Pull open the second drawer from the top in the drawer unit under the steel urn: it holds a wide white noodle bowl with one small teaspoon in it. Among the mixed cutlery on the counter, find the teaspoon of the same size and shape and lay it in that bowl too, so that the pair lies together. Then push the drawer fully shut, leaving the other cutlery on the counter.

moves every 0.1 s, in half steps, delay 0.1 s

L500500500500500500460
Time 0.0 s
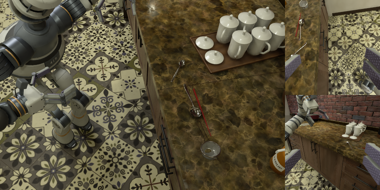C556 R443672384565513574575497434120e343690351 L486674461521573435402514484120e485674550

L504514493501500499460
L510536480507500495460e516510482
L516562464511500494500e524512470
L521582452515498492500
L524592446515498489460
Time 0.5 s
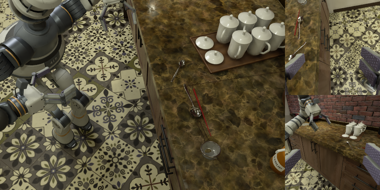C556 R443672384565514574575497434120e343690351 L488682456523576439403517485098e488675547

L525598447516500488460
L526598446515500486464
L525598445515498486500
L525598445512496484500
L526600446510496482500
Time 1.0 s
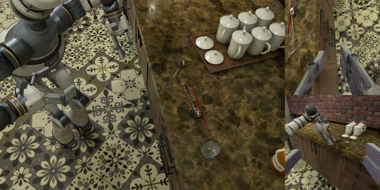C556 R443672384565514574575497434120e343690351 L494706442532581450405530487032e494677535

L526600446509496478500
L528598447507496477500
L526598446506496476500
L528598447504496474500
L528598447503498476500
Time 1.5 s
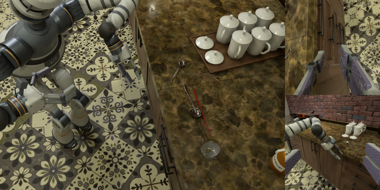C556 R443672384565514574575497434120e343690351 L501731429548577457413547487032e500682517

L527598449501498477500
L529598449501500477500
L529598446499500477500
L531596447497502482500
L528598447496504483500
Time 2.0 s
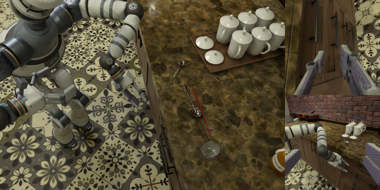C556 R443672384565514574575497434120e343690351 L508755415562567459424563486032e501694498

L531598447496504483500
L531596447498504485500
L537590450498506487500
L545582455496506489500
L550564464
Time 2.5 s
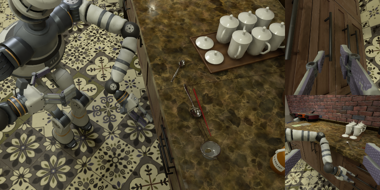C556 R443672384565514574575497434120e343690351 L516779402568558456431572488032e496711484

L549544474
L537522485
hold
hold
hold
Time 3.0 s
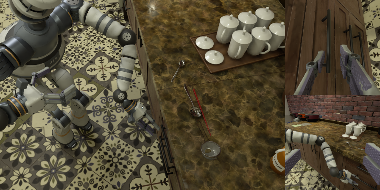C556 R443672384565514574575497434120e343690351 L524787397569556455433573488032e492718480

L503500500
hold
hold
L514504496
L528510490
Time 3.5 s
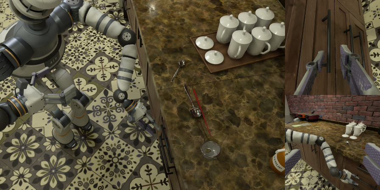C556 R443672384565513574575497434120e343690351 L524787397569556454433573488032e492718480

L539516483
L540520479
L538520481
L532520482
L526516486
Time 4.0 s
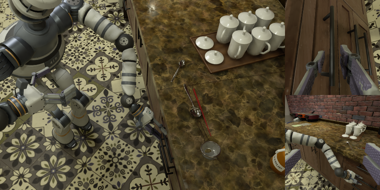C556 R443672384565514574575497434120e343690351 L534791393569556455433573488032e489721476

L519514487
L509508492
hold
hold
L501500501500500500468
hold
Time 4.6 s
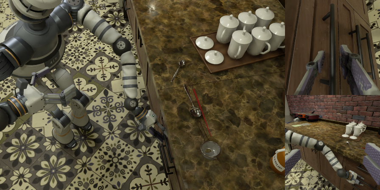C556 R443672384565513574575497434120e343690351 L537794391569556454433573488032e486724472

L500500500
hold
hold
hold
L499498499
L484498497
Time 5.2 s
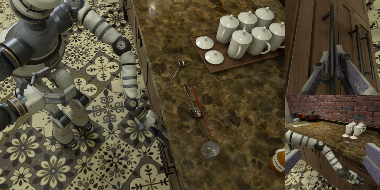C556 R443672384565513575575497434120e343690351 L537794391569556454432573488011e486724472

L468498493
L443500489
L418500484
L394500478499504501500
L389500477
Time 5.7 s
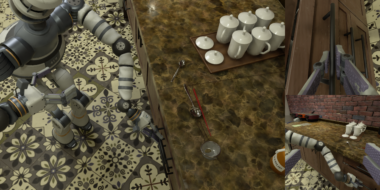C556 R443672384565513575575498434120e343690351 L527794389570556455433573487012e485724471

L397500478
L392500477
L388500476
L385500476
L385500476
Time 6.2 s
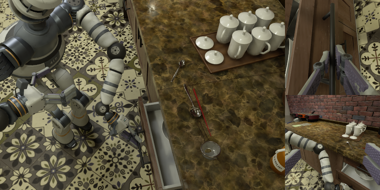C556 R443672384565513575575497434120e343690351 L502794385570555456434574487012e480725465

L387500477
L389500477
L392500477
L401500479
L412500481
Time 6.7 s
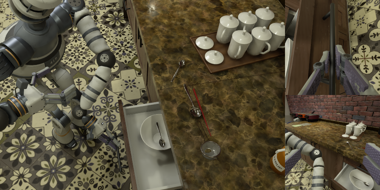C556 R443672384565514575575497434120e343690351 L476794380571555456434574487012e468729457

L428500485
L447500488
L467500492
hold
hold
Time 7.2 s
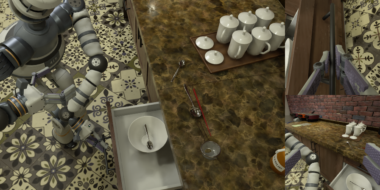C556 R443672384565514575575497434120e343690351 L464793378570556455434574487012e459731452

hold
L500500500500500500500
hold
hold
hold
L500500500500500500515
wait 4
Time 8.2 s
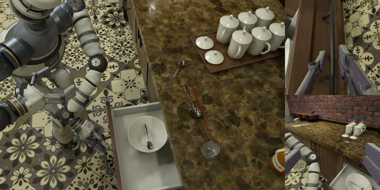C556 R443672384565513574575497434120e343690351 L464793378570556455433574487027e459731452

hold
L492494503
L471480515499502501500
L466458526501506501500
L491430535510514495500
L524410540518522492500
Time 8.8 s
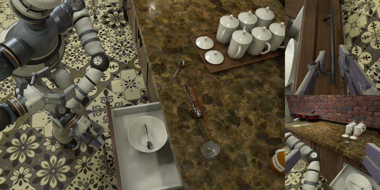C556 R443672384565513575575497434120e343690351 L459788381568556453433573490027e461729452

L548400540522528490500
L556398539524530491500
L560400537524528491500
L563402540522526496500
L566404543521524500500
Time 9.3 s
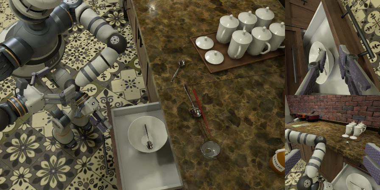C556 R443672384565513575575497434120e343690351 L471764391560561448439577519027e482709461

L568406544522520506500
L568410547522516511500
L568412550521512519500
L571414552519508524500
L570416554519504530500e520456592
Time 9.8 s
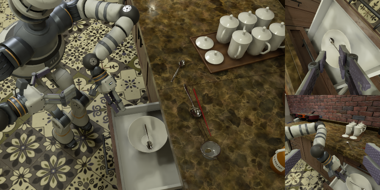C556 R443672384565513575575497434120e343690351 L487741403546574452437566541027e496688484

Re500502500 L571420555519500533500e512468580
L574424558519498536500e506476566
L577428560518496537500e502480549
L580434563516496536500e501488535
L585442564515496532500
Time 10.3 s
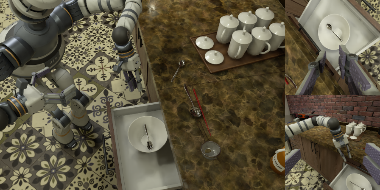C556 R443672384565513574575497434120e343690351 L505723417522591465421538549027e499680503

L591454567513496528500
L595464568510496522500
L599476569507494517500
L602490569506494511500
L603500567506494508500
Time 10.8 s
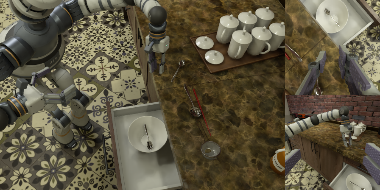C556 R443672384565513574575497434120e343690351 L528713433503596473414517549027e499678507

L602506563503494505500
L590514553502494504500
L561530527
L533538505
L514526496
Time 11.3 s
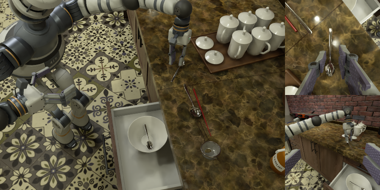C556 R443672384565514574575497434120e343690351 L548717444499597475412511546027e499680501

hold
hold
hold
hold
L501504499
L503508497
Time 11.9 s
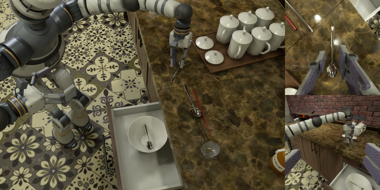C556 R443672384565513575575497434120e343690351 L549719444500597475412512546027e499681500

L503512497503500500500
L503512497
L503512497501500499500
L503512497
L501512499
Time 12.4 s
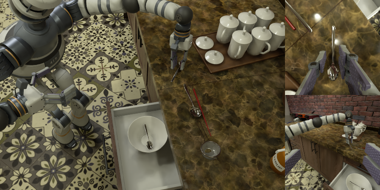C556 R443672384565513574575497434120e343690351 L550722443501597476412512546027e499682499

L501512499
L501512499
L501512499
L500512500
L500512500
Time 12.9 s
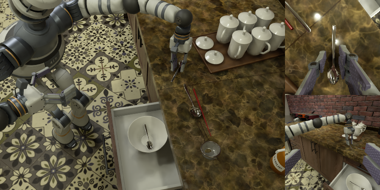C556 R443672384565513574575497434120e343690351 L550725443501597476412512546027e499684499

L500514500
L500514500
L500514500
L500500500
hold
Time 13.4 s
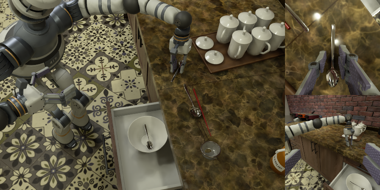C556 R442672384565513574575497434120e343690351 L550727443501597476412512546026e500685500

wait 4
L500500500500500500473
hold
L500502500
hold
hold
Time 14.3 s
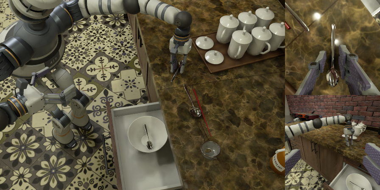C556 R443672384565513574575497434120e343690351 L550727443501597476412512546025e500685500

hold
hold
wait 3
L493476502
L483454498500498500500
L456452477503492500500
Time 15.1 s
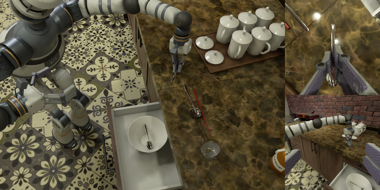C556 R443672384565513575575497434120e343690351 L550726443501597476412512546005e500684500

L431468455504484501500
L415482439506480500500
L412488433504478501500
L413494429504478501500
L415500427504478501500
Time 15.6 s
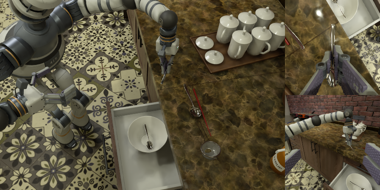C556 R443672384565513575575497434120e343690351 L534718433505598480407512534005e498679501

L420512424503480500500
L428526421500480497500
L447550421498482496500
L466570427498484493500
L477586432495484493500
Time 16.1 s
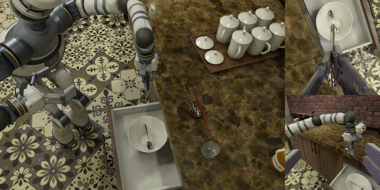C556 R443672384565513575575497434120e343690351 L515722414510598484402513518005e495677488

L486592437494480495500
L491596438494478498500
L495596442494476498500
L495598445494474498500
L495600448493472499500
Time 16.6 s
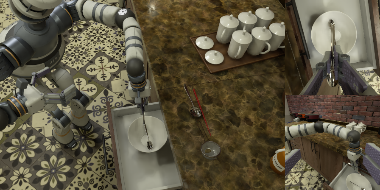C556 R443672384565514574575497434120e343690351 L511745398516597483401516500005e491687474

L497598455494476500500
L498592463496482499500
L500578479497490497500
L502560491
L503536500
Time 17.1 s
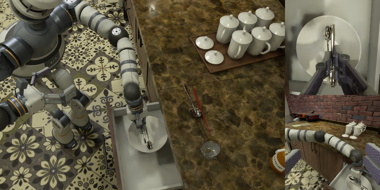C556 R443672384565514574575497434120e343690351 L510767388519597483403516482005e484701462

hold
hold
hold
L501516501
L501534501500498500500
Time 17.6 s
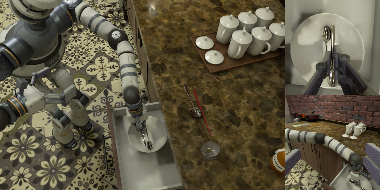C556 R443672384565513574575497434120e343690351 L510772388519597483403516482005e483703462

L501542501
L500538500
L500530500
L500524500
hold
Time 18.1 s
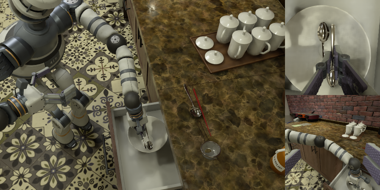C556 R443672384565514574575497434120e343690351 L510781388519597483403516481005e482708461

L500504500
hold
hold
L500500500500500500511
hold
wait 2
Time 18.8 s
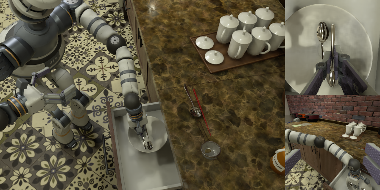C556 R443672384565513575575497434120e343690351 L510782388519597483403516481007e481709461

hold
hold
L500496500
L500478500
L496456499499500501500
L475442492492498501500
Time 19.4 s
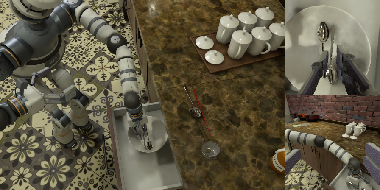C556 R443672384565513575575497434120e343690351 L510779388519597483403516481017e482708461

L449442482483496501500
L420456472475494502500
L402472466469492505500
L392484466466492505500e512496516
L389488466468492503500
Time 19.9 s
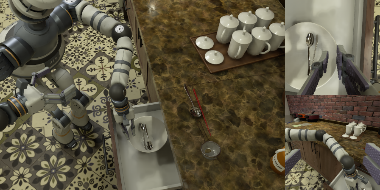C556 R443672384565513575575497434120e343690351 L494768382520592466404511474017e487699467

L386490466470494500500
L387496467474492496500
L393514470474488493500
L402538472474482493500
L422566476473478495500
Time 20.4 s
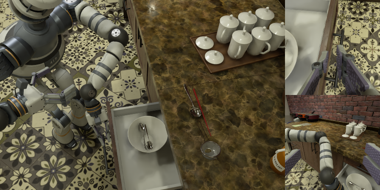C556 R443672384565513575575497434120e343690351 L467769375526581447407507464017e484701463

L441586480474474496500
L459596483477472496500
L472594486480476496500
L490580494486484498500
L504564501
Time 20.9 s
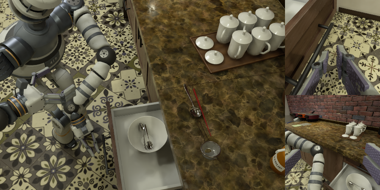C556 R443672384565514574575497434120e343690351 L454789370541568439416501445017e470720454

L510536504
hold
L504502501
hold
hold
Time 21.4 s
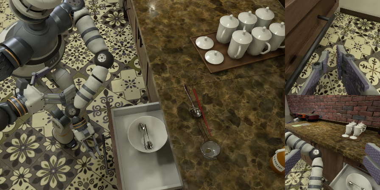C556 R443672384565513574575497434120e343690351 L455796370542567439417500444017e466726454

hold
L514500502
L527500505
L539500508500496500500
L544500507500494500500
L561500509501490499500
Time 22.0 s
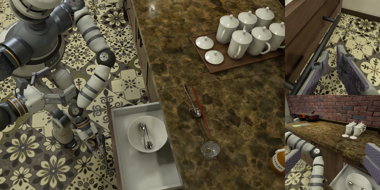C556 R443672384565513574575497434120e343690351 L460796371542567439418500443015e470725456

L580500512500488497500
L594500514499484499500
L603498516499482499500
L610498517500482497500
L613498520500482497500
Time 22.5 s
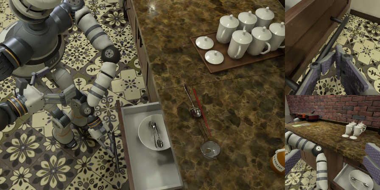C556 R442672384565513574575497434120e343690351 L477796374548568444424500435012e475725460

L613498520500482497500
L613498520500480500500
L612498521500480500500
L610498520500480497500
L608498520500482497500
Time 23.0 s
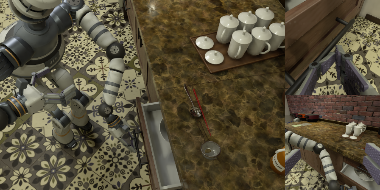C556 R442672384565513574575497434120e343690351 L502796378555568451434500425013e480723464

L602498521500484497500
L590498518499486499500
L576500517500488497500
L560500513
L547500510
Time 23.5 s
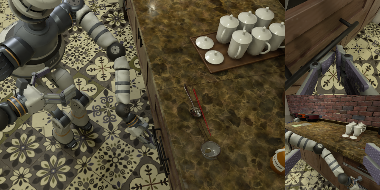C556 R443672384565514574575497434120e343690351 L524796382561567458443500418013e479724464

L537498509500498500500
L530498508
L519498506
hold
hold
